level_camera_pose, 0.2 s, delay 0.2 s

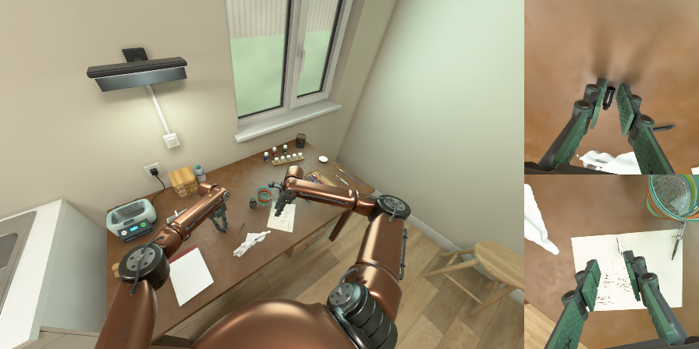R 84 797 541, -21 98 1, 4 0 100, 35. L -213 853 472, 9 99 -12, 80 0 60, 21. Camera 1625, 0 70 72, 100 0 0
R521699385479598501504500600035 L447713368509599488580500560021

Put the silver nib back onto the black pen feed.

L447706368510599488577500564030
